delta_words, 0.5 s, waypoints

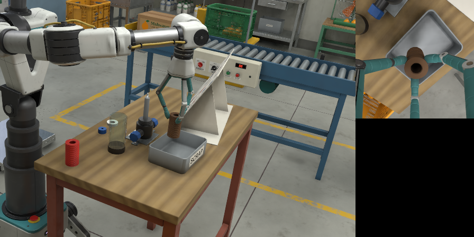R 57 550 1215, 0 100 0, 98 0 -21, 36, tips 0 -22 199, 23 13 199, -21 12 199. Camera 704, 5 41 91, 99 -12 0

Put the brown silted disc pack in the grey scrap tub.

R right 1 down 23 near 1 tipaway 0 close 15t500515496i478487492m521491493
